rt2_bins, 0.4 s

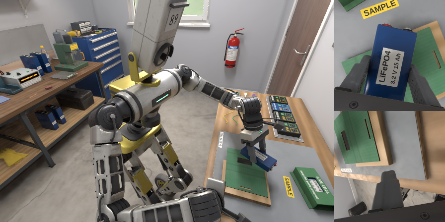R 434 -104 81, -3 69 -73, 25 -70 -67, 0. L 488 125 105, 39 -10 -91, -26 -97 -1, 58. Base. Camera 508 -459 646, -52 64 -56, 79 62 -2

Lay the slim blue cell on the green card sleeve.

0 128 128 128 128 128 128 255 122 75 113 128 129 218 145 128 128 128
